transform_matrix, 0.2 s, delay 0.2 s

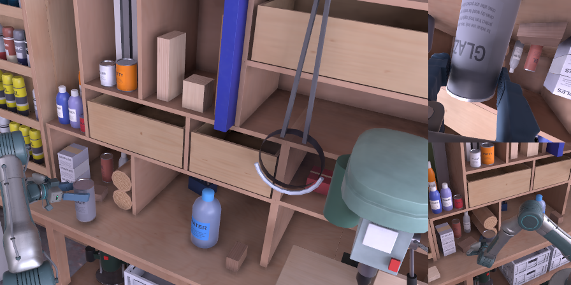R 183 613 161, 88 40 -26, -41 91 1, 84. Camera 184 -864 1204, 32 81 -49, 94 -33 8
matrix: -0.242 -0.407 0.881 0.183 -0.094 0.913 0.396 0.613 -0.966 0.013 -0.260 0.161; gripper: 0.084

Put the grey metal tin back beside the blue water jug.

matrix: -0.232 -0.399 0.887 0.254 -0.108 0.917 0.384 0.574 -0.967 -0.007 -0.256 0.166; gripper: 0.074
